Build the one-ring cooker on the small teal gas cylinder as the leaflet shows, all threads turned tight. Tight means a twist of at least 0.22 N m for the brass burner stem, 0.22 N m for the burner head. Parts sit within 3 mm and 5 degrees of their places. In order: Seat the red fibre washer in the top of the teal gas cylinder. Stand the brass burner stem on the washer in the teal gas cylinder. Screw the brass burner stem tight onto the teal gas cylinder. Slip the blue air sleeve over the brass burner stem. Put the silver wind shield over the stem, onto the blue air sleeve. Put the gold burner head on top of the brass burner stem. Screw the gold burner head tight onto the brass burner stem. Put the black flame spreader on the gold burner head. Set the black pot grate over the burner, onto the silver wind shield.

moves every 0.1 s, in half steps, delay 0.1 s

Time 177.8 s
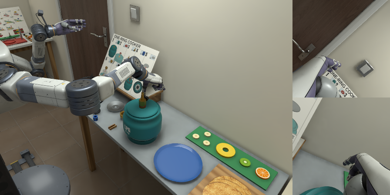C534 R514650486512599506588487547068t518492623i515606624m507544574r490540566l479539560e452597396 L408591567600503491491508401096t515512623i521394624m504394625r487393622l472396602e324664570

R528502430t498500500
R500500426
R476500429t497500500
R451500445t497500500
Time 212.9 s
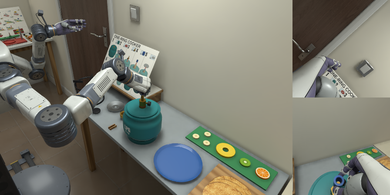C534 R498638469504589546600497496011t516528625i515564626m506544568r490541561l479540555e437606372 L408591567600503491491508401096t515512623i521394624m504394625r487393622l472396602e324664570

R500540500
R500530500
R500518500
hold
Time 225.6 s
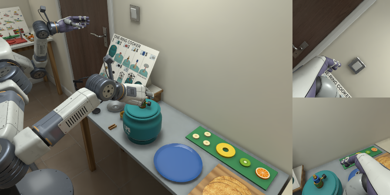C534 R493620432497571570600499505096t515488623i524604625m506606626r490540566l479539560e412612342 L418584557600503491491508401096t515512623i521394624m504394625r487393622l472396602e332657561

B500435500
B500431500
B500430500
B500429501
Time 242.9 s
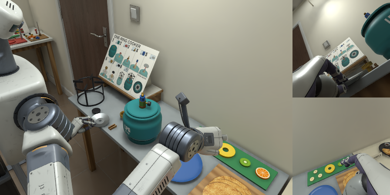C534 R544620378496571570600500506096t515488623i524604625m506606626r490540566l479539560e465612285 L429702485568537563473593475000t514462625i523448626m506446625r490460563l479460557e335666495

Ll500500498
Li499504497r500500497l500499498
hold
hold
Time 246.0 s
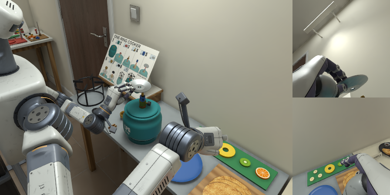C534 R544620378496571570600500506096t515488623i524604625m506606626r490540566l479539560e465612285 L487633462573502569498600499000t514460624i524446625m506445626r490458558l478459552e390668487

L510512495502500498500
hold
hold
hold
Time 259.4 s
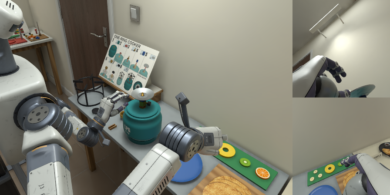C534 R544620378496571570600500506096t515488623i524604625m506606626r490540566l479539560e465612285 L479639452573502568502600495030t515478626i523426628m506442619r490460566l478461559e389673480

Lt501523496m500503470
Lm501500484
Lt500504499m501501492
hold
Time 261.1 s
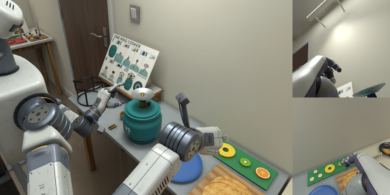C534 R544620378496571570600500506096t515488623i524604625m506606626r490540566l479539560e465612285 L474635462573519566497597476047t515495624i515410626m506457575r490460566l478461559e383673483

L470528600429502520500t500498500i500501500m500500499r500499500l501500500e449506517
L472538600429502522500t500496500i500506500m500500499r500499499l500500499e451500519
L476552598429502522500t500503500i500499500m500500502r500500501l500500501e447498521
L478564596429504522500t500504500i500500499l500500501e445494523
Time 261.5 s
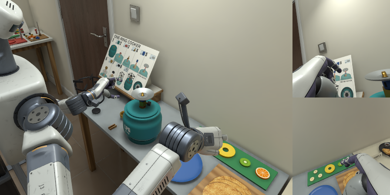C534 R544620378496571570600500506096t515488623i524604625m506606626r490540566l479539560e465612285 L468641480569554547484575436041t515490624i515412626m506457573r490459565l479461559e373674487

L481582589429502522500e443494523
L485596583431504524500
L492610571437504522500
L497616558445502519500
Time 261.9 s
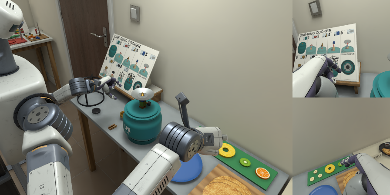C534 R544620378496571570600500506096t515488623i524604625m506606626r490540566l479539560e465612285 L464656496561578514475536410044t515493624i515412625m506457575r490460566l479461559e363673491

L502614540457502515500e464500498
L504604526469502512500e474502496
L505590512480500507500e481504491
L504574504490500505500
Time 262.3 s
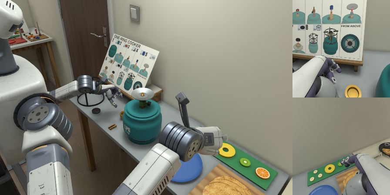C534 R544620378496571570600499506096t515488623i524604625m506606626r490540566l479539560e465612285 L464677503552584488471505405044t515494624i515412625m506457575r490460566l479461559e355673491

L504544500
hold
L502502500500500500500
hold
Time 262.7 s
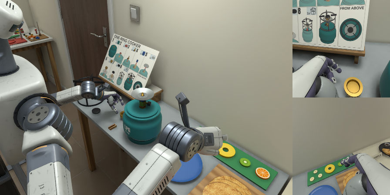C534 R544620378496571570600500506096t515488623i524604625m506606626r490540566l479539560e465612285 L465687504551585485471500404044t515494624i515412625m506457575r490460566l479461559e353674489

hold
hold
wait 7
L502502500
L512512497
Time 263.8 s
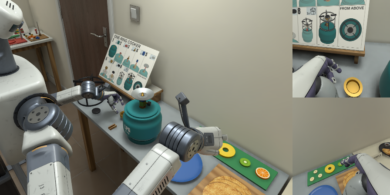C534 R544620378496571570600500506096t515488623i524604625m506606626r490540566l479539560e465612285 L465687504551585485471500404044t515494624i515412625m506457575r490460566l479461559e354674489

L524526495
L532536492
L533538490
L524536493
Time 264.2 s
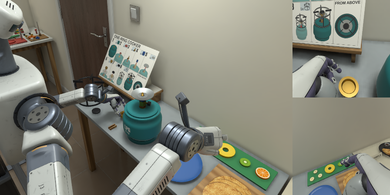C534 R544620378496571570600500506096t515488623i524604625m506606626r490540566l479539560e465612285 L469692503551585484471500404044t515494624i515412625m506457575r490460566l479461559e356675488

L514530495
L504520500
hold
hold
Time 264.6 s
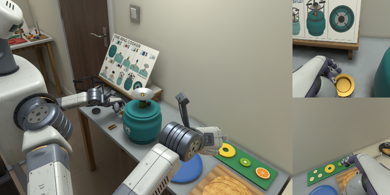C534 R544620378496571570600500506096t515488623i524604625m506606626r490540566l479539560e465612285 L472697502551585485471500404044t515494624i515412625m506457575r490460566l479461559e358676485

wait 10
Lt500495500i500507500
hold
Lt500495500i500506500
Lt500496500i500505500
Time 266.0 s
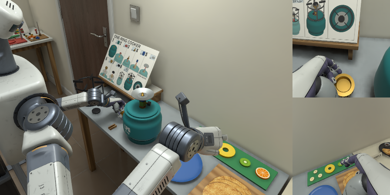C534 R544620378496571570600500506096t515488623i524604625m506606626r490540566l479539560e465612285 L472697502551585485471500404038t515490624i515418625m506457575r490460566l479461559e358676485

Li500505500
Lt500502500i500505500
Li500505500
Lt500496500i500503500m500500499
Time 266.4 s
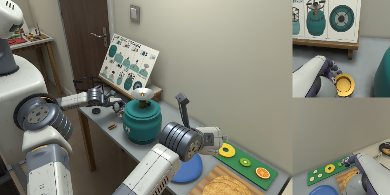C534 R544620378496571570600500506096t515488623i524604625m506606626r490540566l479539560e465612285 L472697502551585485471500404035t515489624i515423625m506457575r490460566l479461559e358676485

Lt500490499i500506499m500500497r500500498l500499498
Lt501488499i501508499r500500497l501500497
Li501509499m500500497r500500497l501499497
Lt501489500i501511499m500500497r500500497l501499498
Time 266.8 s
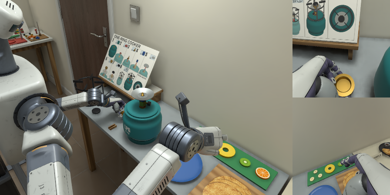C534 R544620378496571570600500506096t515488623i524604625m506606626r490540566l479539560e465612285 L472697502551585485471500404032t515487624i515424625m506456572r490460563l479461557e358676485

Lm500500497r500500497l500500498
Lm500500497r500500497l500500498
hold
Lm500500497r500499497l500499498
hold
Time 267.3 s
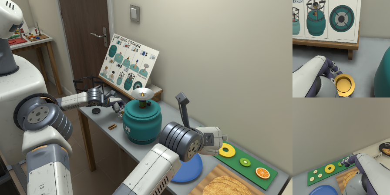C534 R544620378496571570600500506096t515488623i524604625m506606626r490540566l479539560e465612285 L472697502551585485471500404032t515488625i515424625m506456567r490460559l479460554e358676485

Lt500489498m500500497l500499498
Lm500500497r499499498l500499498
hold
Lt500489499m500499499r500499499
hold
L500498500r500498499
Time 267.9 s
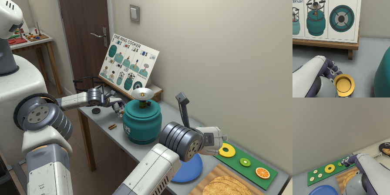C534 R544620378496571570600500506096t515488623i524604625m506606626r490540566l479539560e465612285 L472697502551585485471500404032t515488624i515424625m507456563r490458556l478458551e358676485

L500480500
L502458500e511492513
L504426500e521488523
L504404498e532484526
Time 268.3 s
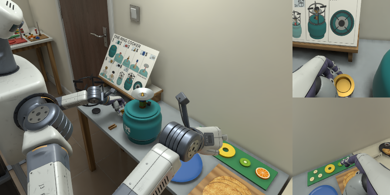C534 R544620378496571570600500506096t515488623i524604625m506606626r490540566l479539560e465612285 L472692502551585484471500404033t514488624i515424625m506455563r490457556l478458551e359676486

L506380494e548480529
L507368490e564476530
L513360485500504500500e576468533
L517360483498510500500e584460535
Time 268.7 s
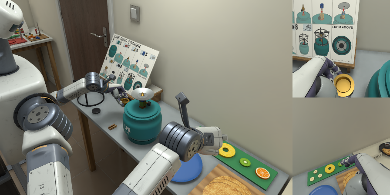C534 R544620378496571570600500506096t515488623i524604625m506606626r490540566l479539560e465612285 L473670501551585485471500404033t514488624i515424625m506455563r490457556l478458551e367672491

L523360477500518500500e590450535
L528366470500524500500e594442532
L538368460500532500500e598434528
L545376449500540500500e589416541
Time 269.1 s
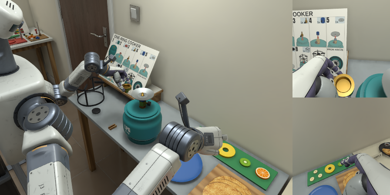C534 R544620378496571570600500506096t515488623i524604625m506606626r490540566l479539560e465612285 L477644496549585479460500408033t514488624i515424625m506455563r490457556l478458551e383664498

L558390438500550500500e573400552
L566408430500558500500e559394553
L568440428498562500500e544414535
L564472432498562500500e531438522
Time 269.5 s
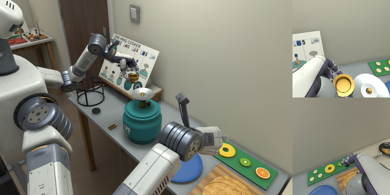C534 R544620378496571570600500506096t515488623i524604625m506606626r490540566l479539560e465612285 L488625484539585464432500426033t514488624i515424625m506455563r490457556l478458551e398647506

L551506447498550498500e511466515
L536528464498538498500e500490506
L519528483498522498500
Lt502489499
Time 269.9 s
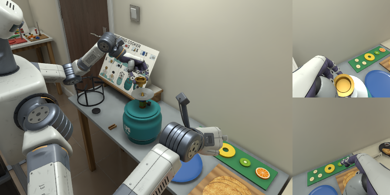C534 R544620378496571570600500506096t515488623i524604625m506606626r490540566l479539560e465612285 L496626474526585454413500451033t514488624i515424625m506455563r490457556l478458551e402638509

hold
hold
hold
hold
hold
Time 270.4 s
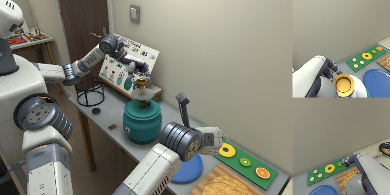C534 R544620378496571570600500506096t515488623i524604625m506606626r490540566l479539560e465611285 L497627474525584453412500453033t515488624i515424625m506455563r490457556l478458551e402639509

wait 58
L504502492504500500500
L507506484506500500500
L507512480508500502500
L507518484506500502500t500489499i501511498
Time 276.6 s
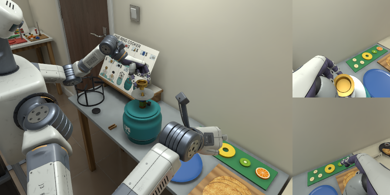C534 R544620378496571570600500506096t515488623i524604625m506606626r490540566l479539560e465611285 L498628472525586455412501453033t515488624i515424625m506455563r490457556l478458551e403639508

L503524490
L502528496
L500524500
L500520500
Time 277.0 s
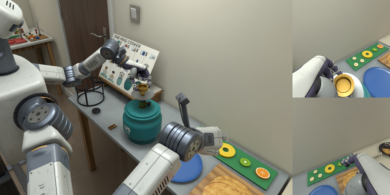C534 R544620378496571570600500506096t515488623i524604625m506606626r490540566l479539560e465611285 L498632470525587457412501453033t514488624i515425625m506455563r490457556l478458551e403640507

hold
hold
hold
L500504500
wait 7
L500500500
hold
hold
L500500500
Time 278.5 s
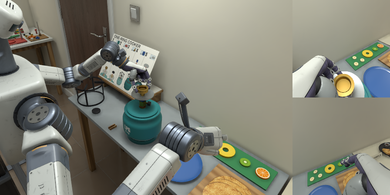C534 R544620378496571570600500506096t515488623i524604625m506606626r490540566l479539560e465611285 L498634470525587456412501453033t515488624i515424625m506455563r490457556l478458551e402642507

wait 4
Lt501490500i501510499
Lt501495500i501505499
Lt500501500i500499500
Lt500502500i500498500
Lt500504500i500496500
Lt500506500i500492500m500501503r500502502l500501502
Lt500504500m500500506r500501504l500501503
Lt501500500m500500506r500502507l501503504
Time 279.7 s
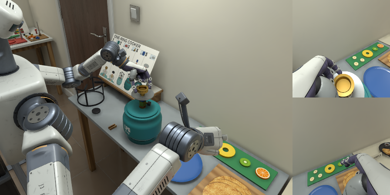C534 R544620378496571570600500506096t515488623i524604625m506606626r490540566l479539560e465611285 L498634470525587457412501453041t514493624i515417625m506456565r490458557l478459552e402642507

Lm500500506l501501505
Lt500498500m500501505r500500504
Lr500500502l500500503
L500500500508500504500m500500502r500500502
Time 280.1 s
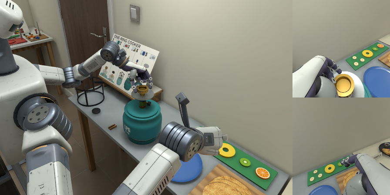C534 R544620378496571570600500506096t515488623i524604625m506606626r490540566l479539560e465611285 L498634470525587457412501453041t515492624i515415625m506457573r490459563l479460557e402642507

L500500496521500509500l500500502
L502498494533500514500r500500502
L502498492537500516500r500501501
L504496492539498516500e538442502
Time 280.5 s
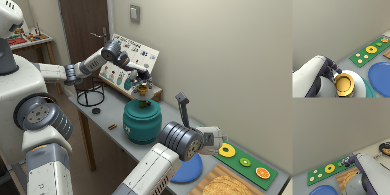C534 R544620378496571570600499506096t515488623i524604625m506606626r490540566l479539560e465611285 L498634470519593469412503453041t515492624i515415625m506456574r490459566l478461559e405638507

L504498492537498516500e534430506
L504496494537498516500e533420508
L502498494537500518500e532416504
L504498506529500512500
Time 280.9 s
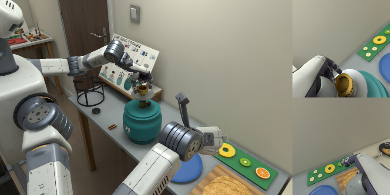C534 R544620378496571570600499506096t515488623i524604625m506606626r490540566l479539560e465611285 L498634470509599493412505453041t515492624i515415625m506456574r490460566l478461560e412626508

L509498521514500507500e506462506
L516498541
L523498553
L537500550
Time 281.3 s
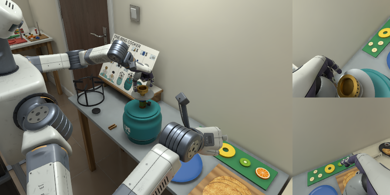C534 R544620378496571570600499506096t515488623i524604625m506606626r490540566l479539560e465611285 L500634474504600503412505453047t515498624i515415625m506456574r490460566l478461560e414617509

L552500539t501491500
L563500512t504490501
L565500484t507490501
L550500457t508493501
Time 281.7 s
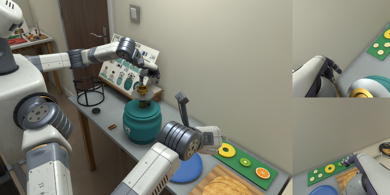C534 R544620378496571570600499506096t515488623i524604625m506606626r490540566l479539560e465611285 L508634481504600502412504453041t509491624i515415625m506456574r490460566l478461560e415615508

L524500436t509497500
L494500434t507502500
L467502444t505506500
L450504467t502509501
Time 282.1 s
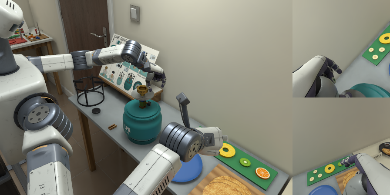C534 R544620378496571570600500506096t515488623i524604625m506606626r490540566l479539560e465611285 L513633471504600502412505453031t519482624i515415625m506456574r490460566l478461560e422614501

L439504492t498510500e474510528
L445502517500500500500t495509500
L456502541t493507500
L479500555t491503500
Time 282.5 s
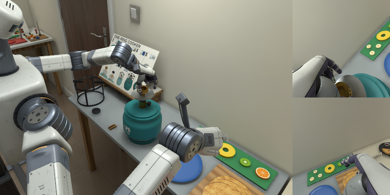C534 R544620377496571570600500506096t515488623i524604625m506606626r490540566l479539560e465612285 L503634469505600503412506453044t523495624i515415625m506456574r490460566l478461560e418616505

L502502562t490498500
L529502554t492493500
L550502539t496490500
L561500510t500489500
